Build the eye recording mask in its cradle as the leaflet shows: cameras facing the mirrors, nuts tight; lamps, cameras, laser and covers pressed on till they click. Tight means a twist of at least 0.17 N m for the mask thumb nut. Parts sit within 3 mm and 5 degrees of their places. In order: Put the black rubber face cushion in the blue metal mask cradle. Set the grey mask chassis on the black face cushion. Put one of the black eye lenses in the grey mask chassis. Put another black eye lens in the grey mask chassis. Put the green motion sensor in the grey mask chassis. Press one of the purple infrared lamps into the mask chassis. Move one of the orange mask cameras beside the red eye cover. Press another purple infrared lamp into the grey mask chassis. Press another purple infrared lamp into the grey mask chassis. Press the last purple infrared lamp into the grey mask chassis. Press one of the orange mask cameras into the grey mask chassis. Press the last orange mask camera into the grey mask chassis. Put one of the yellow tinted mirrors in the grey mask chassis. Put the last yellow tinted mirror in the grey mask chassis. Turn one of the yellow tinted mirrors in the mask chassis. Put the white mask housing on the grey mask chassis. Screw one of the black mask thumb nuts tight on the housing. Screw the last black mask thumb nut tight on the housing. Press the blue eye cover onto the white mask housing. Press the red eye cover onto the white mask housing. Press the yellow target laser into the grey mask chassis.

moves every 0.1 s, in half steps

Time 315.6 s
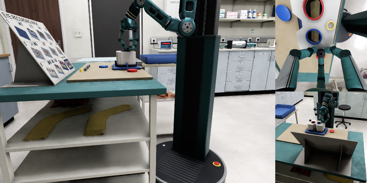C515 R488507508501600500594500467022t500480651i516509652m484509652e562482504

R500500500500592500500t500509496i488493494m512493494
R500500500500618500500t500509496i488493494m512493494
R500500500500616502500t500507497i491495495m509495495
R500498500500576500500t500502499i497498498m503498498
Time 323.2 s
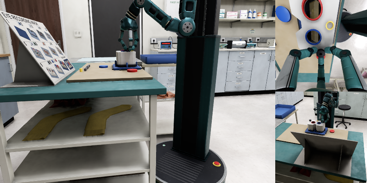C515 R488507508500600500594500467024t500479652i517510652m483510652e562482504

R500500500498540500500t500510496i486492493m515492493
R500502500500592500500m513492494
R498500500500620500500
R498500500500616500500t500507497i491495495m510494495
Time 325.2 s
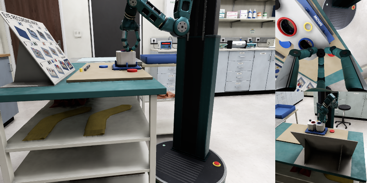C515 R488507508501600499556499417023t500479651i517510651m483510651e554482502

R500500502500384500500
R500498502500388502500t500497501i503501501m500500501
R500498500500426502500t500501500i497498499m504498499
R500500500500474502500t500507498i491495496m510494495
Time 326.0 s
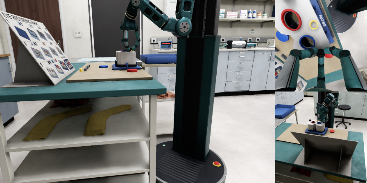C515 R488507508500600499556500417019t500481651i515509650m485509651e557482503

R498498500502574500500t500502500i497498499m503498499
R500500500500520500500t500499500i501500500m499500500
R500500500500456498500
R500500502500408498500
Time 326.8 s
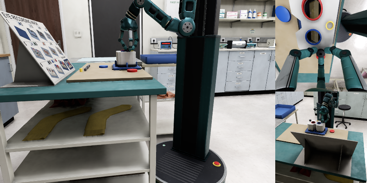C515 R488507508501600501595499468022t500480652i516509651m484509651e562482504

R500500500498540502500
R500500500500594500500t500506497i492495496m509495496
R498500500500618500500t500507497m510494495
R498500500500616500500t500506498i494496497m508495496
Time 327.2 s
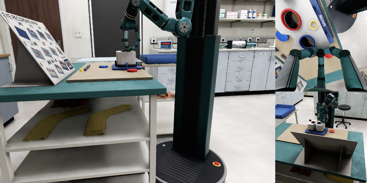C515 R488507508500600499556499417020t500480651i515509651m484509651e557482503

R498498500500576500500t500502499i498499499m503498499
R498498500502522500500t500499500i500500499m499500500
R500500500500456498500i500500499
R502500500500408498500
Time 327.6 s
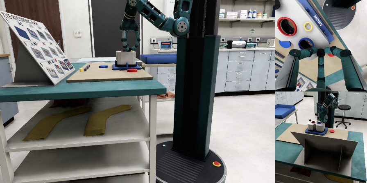C515 R488507508501600499556499417023t500479651i517510651m483510651e553482502

R502500502500384500500i498499500
R500500502500388502500t500497501i504502502m500500501
R498498500500426502500t500502500i499499500m504498499
R498500500500476502500t500507497i492495496m510494495
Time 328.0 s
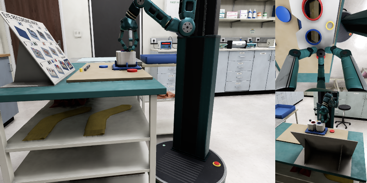C515 R488507508501600500595500467024t500479652i517510651m484509652e562482504

R500500500498540500500t500512495i486492492m515491491
R502502500498592500500t500508497i490494495m512493494
R500500500500618500500t500505498i493496496m509495495
R500500500500616500500t500506498i491495496m511494495
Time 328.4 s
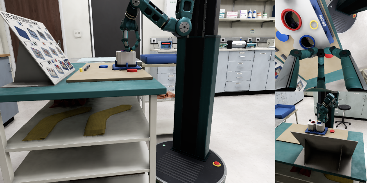C515 R488507508500600499556499417020t500481651i515509650m485509651e557482503

R498500500502576500500t500508497i490494495m512493494
Rt500509496i489494494m513492493
R500498500500504500500t500508496i488493494
hold
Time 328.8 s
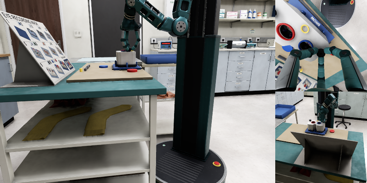C515 R488507508500600500536500407019t500481651i515509650m485509651e552482502

hold
R500500500t500506497i491495496m510494495
Rt500502499i497498498m503498498
R500500500500492500500t500499500i501500500m499500500
R500500500500452498500
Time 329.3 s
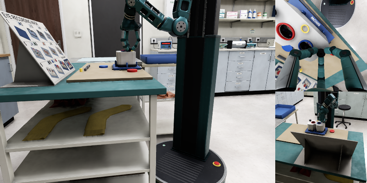C515 R488507508500600500538500408021t500481651i516509651m484509651e552482502

R500500500500408498500
R500500502500386500500
R500500502500388502500t500498501i501500501
R500498500501424504500t500503499i494497498m507496497
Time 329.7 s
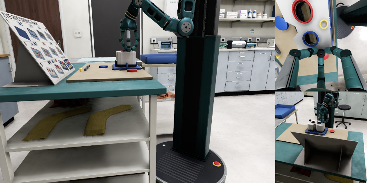C515 R488507508501600500590499456023t500480651i517510651m483510651e560482504

R500500500498474502500t500508497i488493495m513493494
R500500500498540500500t500511496i486492493m515492493
R500500500500594500500t500505498i492495496m509495496
R500500500500620500500t500505498m510495495
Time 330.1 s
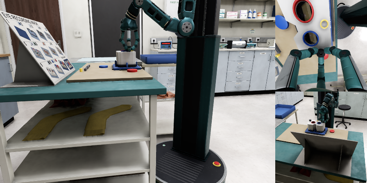C515 R488507508500600500580499440019t500481651i515509651m485509651e559482503

R500500500500616500500t500504498i494496497m508495496
R498500500500574500500t500502499i498499499m503498499
R498500500502520500500t500499500i501500500m499500500
R500500500500456498500
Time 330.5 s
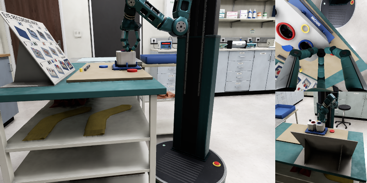C515 R488507508500600500538500407021t500481651i517510651m484509651e552482502

R502500500500408498500
R502500502500384500500
R500500500500388502500t500498501i500500501
R498498500500424502500t500503499i495497498m506496497
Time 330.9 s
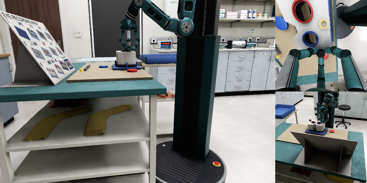C515 R488507508501600500590499456024t500479651i517510651m483510652e561482504

R498498500498474502500t500508497i489494495m512493494
R500500500498540502500t500511495i486492492m515491492
R500500500500592500500t500507497i489494494m512493494
R500500500500618500500t500508497i489494494m512493494
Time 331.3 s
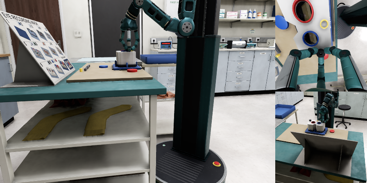C515 R488507508501600500580499440019t500481651i515509651m485509651e559482503

R498500500500616500500t500506497i491495495m510494495
R498498500502576500500t500502499i497498498m503498498
R498498500502522500500t500499500i501500500m499500500
R500500500500456498500
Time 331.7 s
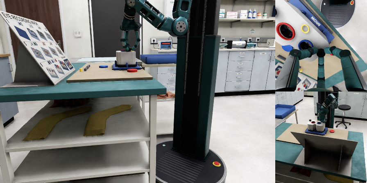C515 R488507508500600500538500407021t500480651i517510651m484509651e552482502

R502500502500408498500
R502500502500384500500
R502500500500388502500t500498501i500500501
R500498500498424502500t500503499i494497498m507496497
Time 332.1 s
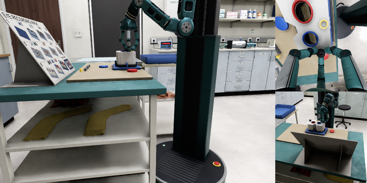C515 R488507508501600500589499455023t500479651i517510651m483510651e561482504

R500500500498474502500t500508497i488493495m513493494
R500500500500540500500
R500500500500592500500t500505498i492496496m509495496
R498500500500618500500t500506497m510494495
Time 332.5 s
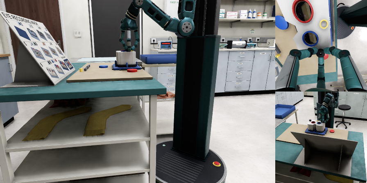C515 R489507508501600500580499440020t500480651i515508651m484509651e559482503

R498500500500616500500t500505498i494496497m508495496
R498500500500574500500t500502500i498499499m503498499
R498500500500520500500t500499500i499500500m499500500
R500500500500456498500i500500499
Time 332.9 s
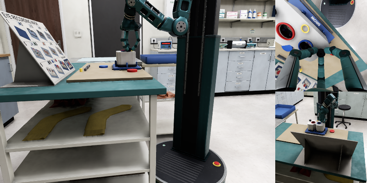C515 R488507508500600500538500408022t500480651i516509651m484509651e552482502

R502500502500408498500t500499500i499500500
R500500502500386500500
R500500500500388502500t500498501i501501501m499500501
R500498500500424502500t500503499i495497498m506497498
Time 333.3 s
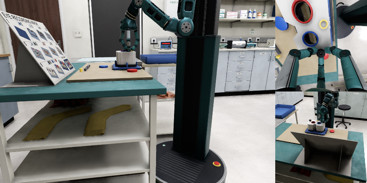C515 R488507508501600500589499455024t500479651i517510652m483510652e561482504

R500500500500474502500t500508497i489494494m512493494
R498500500498540502500t500512495i485491492m516491492
R500500500498592500500t500510496
R498500500500618500500i487493493
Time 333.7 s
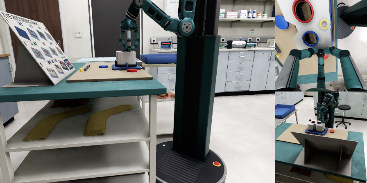C515 R489507508500600499580499440019t500481651i514508651m485509651e559482504

R498500500502616500500t500507497i491495495m511494494
R498500500502576500500t500502499i497498498m504498498
R498500500500522500500t500499500i501500500m499500500
R500500500500456498500
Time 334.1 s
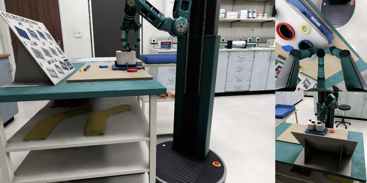C515 R488507508500600500538500407021t500480651i516509651m484509651e552482502

R500500502500408498500t500499500
R500500502500384500500
R500498500500388502500t500499501i500500501
R500498500500424502500t500504499i494496497m508496497
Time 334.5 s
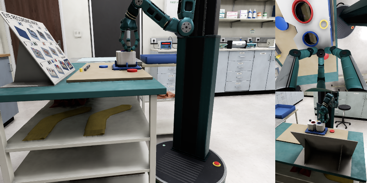C515 R488507508501600500589499455023t500479651i517510651m483510652e561482504

R500500500500474502500t500509497i488493494m513492494
R500502500498540500500
R500500500498592500500t500505498i491495496m509495496
R500500500500618500500t500506498m510494495
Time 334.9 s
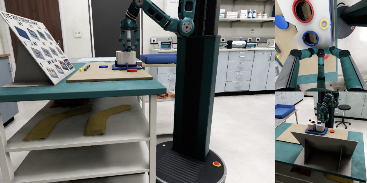C515 R488507508500600499580499440020t500481651i515509651m485509651e559482503

R500500500502616500500t500505498i493496497m508495496
R498500500502574500500t500502499i498499499m503498499
R498500500500520500500t500499500i501500500m499500500
R500500502500456500500
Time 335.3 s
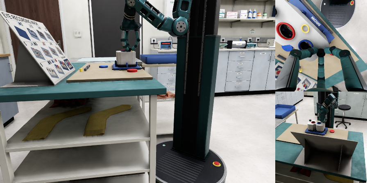C515 R488507508500600500538500408021t500480651i516509651m484509652e552482502

R502500502500408498500t500499500
R502500500500386500500
R500500500500388502500
R498498500500424502500t500504499i494497498m507496497
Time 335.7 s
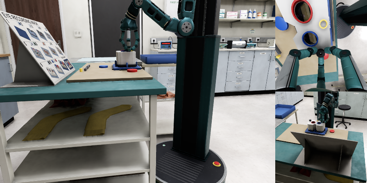C515 R489507508501600500589499455023t500479651i516509651m483510652e561482504

R498498500500474502500t500509497i489493495m513493494
R498500500498540500500t500512495i486492493m515491492
R500500500498592500500
R500500500500618500500
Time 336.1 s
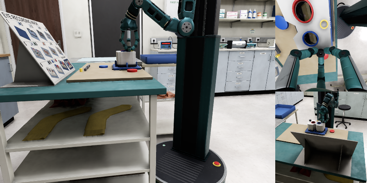C515 R488507508501600499580499440019t500481651i515508651m485509651e559482504

R498500500502616500500
R498500500502574500500t500509496
R498498500500528500500
R500498500500504500500
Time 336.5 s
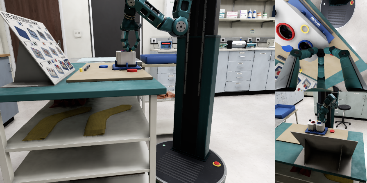C515 R488507508500600500536500407019t500481651i515509651m485509651e552481502

hold
Rt500505498i492495496m509495496
Rt500504498i494496497m507496497
Rt500501499i498499499m502499499
R498500502500492500500t500500499i500500499m500500499
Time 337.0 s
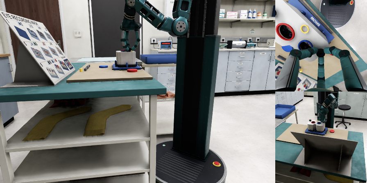C515 R488507508500600500536500407021t500480651i515509651m484509652e552481502

R498500502500452500500t500499500i501500500m499501500
R500500502500408500500
R502500500500386500500
R500500500500388500500t500499502i502501501m498501501
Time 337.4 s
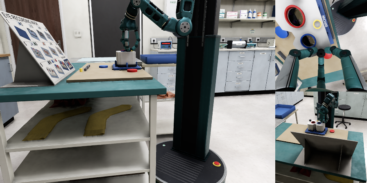C515 R488507508501600500579499439024t500479651i517510652m483510652e559482503

R500500500498426502500t500499501i499499500m502499500
R500500500498474502500t500505499i493496497m508495497
R500500500500540500500t500511495i485491493m515491493
R500500500500592500500i487492493
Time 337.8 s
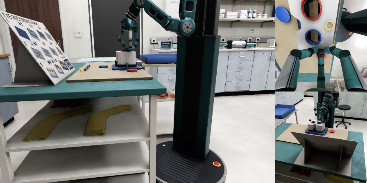C515 R489507508501600500590499457020t500480652i515509651m484509652e561482504

R498500500500620500500m514492493
R498500500500616500500t500507497i490494495m511494494
R498500500502574500500t500502499i497498498m504498498
R498498500502530500500t500499500i501500500m499500500
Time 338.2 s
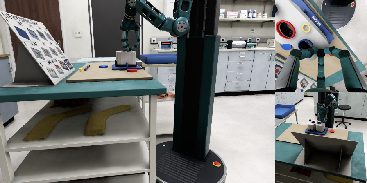C515 R488508508500600500538500408020t500481651i515509651m484509652e552482502

Rt500498500m499501500
R500500502500492500500t500498500i501500500m498501500
R500500500500450498500
R500500500500408498500t500500501
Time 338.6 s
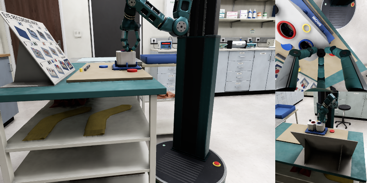C515 R488507508500600500548500412025t500479651i517510652m482510652e553482502

R502500502500386500500t500501500
R502500502498388502500t500500501i501501501m501499501
R500500500498426502500i499500500m501499500
R498500500500476502500t500505498i494496497m507496497
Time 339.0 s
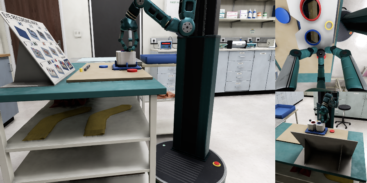C515 R488507508501600500594499466025t500479652i518510652m482510652e562482504

R500500500500540500500t500511495i486492493m513492493
R500502500500592500500t500513494i484491492m516491491
R500500498500618500500t500510496i488493494m514492493
R500498500500616500500t500507497i491495496m511494495
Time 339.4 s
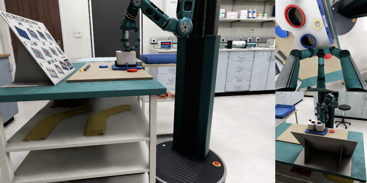C515 R488508508500600500565499424019t500482651i515508651m484509651e557482503

R498498500500576500500t500502499i497498498m503498498
R498500500502530500500t500499500i501500500m499500500
Rt500498500m499501500
R500498500500492500500
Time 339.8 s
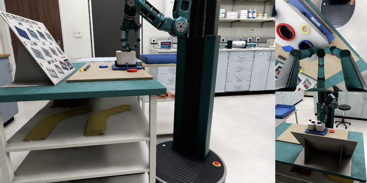C515 R488507508500600500536500407023t500480651i516510651m483510652e552481502

R500500500500452498500
R500500500500408498500
R500500500500384500500
R500500500498388502500t500500501i502501501m501499501
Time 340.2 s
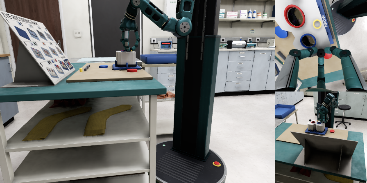C515 R488507508501600500579499439024t500479651i517510651m483510652e559482503

R500498502498426502500i499499499m502499499
R500500502500476502500t500505498i492496496m508495496
R500502500500540500500t500509496i487492494m513492493
R500502498500592500500t500504498i493496497m508495496
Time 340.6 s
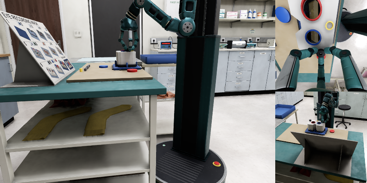C515 R488508508501600500590499457020t500481651i515509650m484509651e561482504

R498500500500620500500t500505498i493496497m509495496
R498500500500616500500t500504499i494497498m507496497
R498500500502576500500t500502499i498499499m502499499
R498500500502522500500t500499500i500500499m499500500
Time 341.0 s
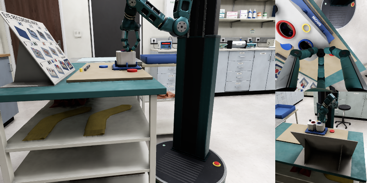C515 R488507508500600500539500408021t500481651i516509651m484509652e552482502

R500500500500458500500i500500499
R500500500500410498500
R502500502500386500500
R500498502500388502500t500500501i503502502m501500501
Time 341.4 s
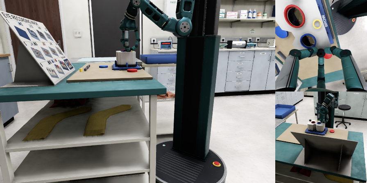C515 R488508508501600500579499439023t500479651i517510651m483510652e559482503

R500498500500426502500t500501500i500500501m502499499
R498500500500474502500t500506498i493496497m509495496
R500502500500540500500t500509496i487493494m513492493
R502502500500594498500t500504498i494496497m507496497
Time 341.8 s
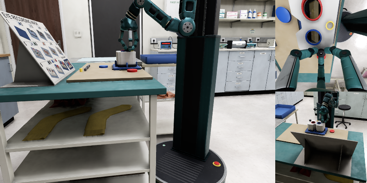C515 R488507508500600500590500457020t500481651i516509651m484509651e561482504

R500500500500618500500t500505498i494497497m508495496
R500500500500616500500t500504499i495497498m507496497
R500500500500576500500t500502499i498499499m502499499
R500500500500522500500t500499500i501500500m499500500
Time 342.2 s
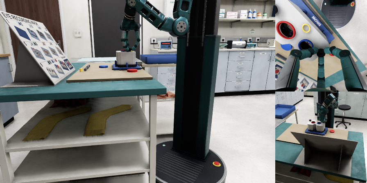C515 R488507508500600499538500407020t500481651i516509651m484509651e552482502

R500500500500456500500
R500500500500406500500t500499500
R500500500500384500500
R500498500500388502500t500499501i501500501
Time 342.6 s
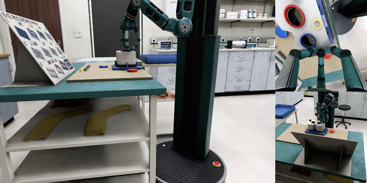C515 R488508508501600500579499439023t500479651i517510651m483510652e559482503

R500498500500426502500t500503499i496497499m505497498
R500500500500474502500t500508497i490494496m511494495
R500500500500540500500t500510496i488493494m513493494
R500500500500592500500t500507497i492495495m510494495
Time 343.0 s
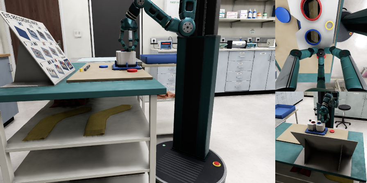C515 R489507508501600500590499457020t500481651i515509651m484509651e561482504

R498500500500618500500
R498500500500616500500t500506498i493496497m508495496
R498498500500574500500t500502499i497499499m503498499
R498498500500520500500t500499500i500500501m499500500
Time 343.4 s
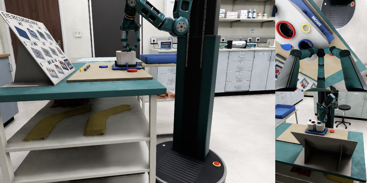C515 R488507508500600499538499407021t500481651i516509651m484509651e552482502

R500500500500456500500t500498500i501500500m499501500
R502500502500408500500
R502500502500384500500
R500500500500388502500t500501501i499500501m498501501
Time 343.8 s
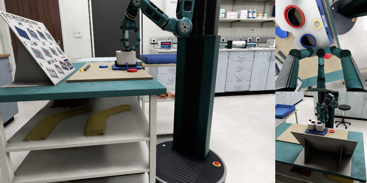C515 R488507508501600499579499439024t500479651i517510651m482510652e559482503

R498500500500426502500i499499500m502499500
R498500500500474502500t500506498i492496497m508495497
R500500500500540500500t500511495i485492492m516491492
R500500500500592500500t500507497i489494495m511493495
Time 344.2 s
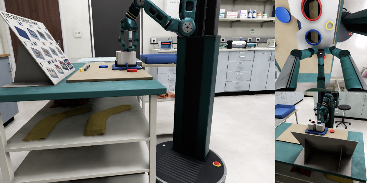C515 R488508508501600500590499457020t500481651i515509651m484509652e561482504

R500500498500618500500t500507497m511493494
R498498500500616500500t500508496i489493494m513493493
R498498500500576500500t500510496i487493493m514492493
Ri486492492m514492492
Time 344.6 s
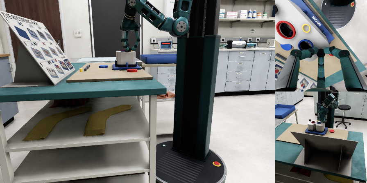C515 R488507508500600499538499408019t500482651i515509651m484509651e552482502

hold
R500498500500500500500
Rt500509496i487493493m513492493
hold
Rt500506497i491495495m509495495
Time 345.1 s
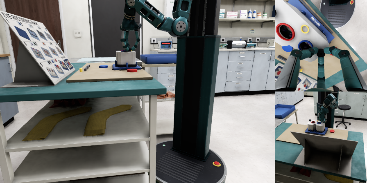C515 R488507508500600500536500407019t500482651i515509651m484509651e552481502

R500500500t500502499i497498499m503498499
Rt500499500i501500500m499500500
Rt500499500m499501500
Rt500498500i501501500m499501500
hold
R500500500500492500500
